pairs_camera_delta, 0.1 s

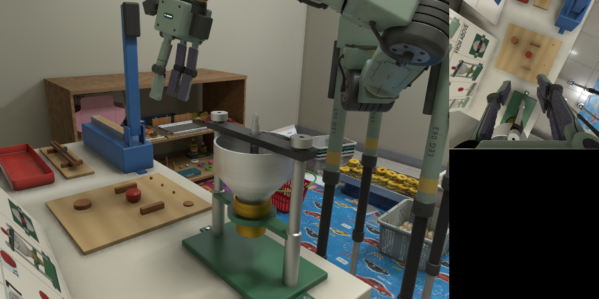R -100 -109 651, -26 91 32, 48 -17 86, 50. Camera 1158, 1 -95 -31

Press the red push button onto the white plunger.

position x=-17 y=+15 z=+19 rotation rx=+1.7 ry=-9.4 rz=+0.7
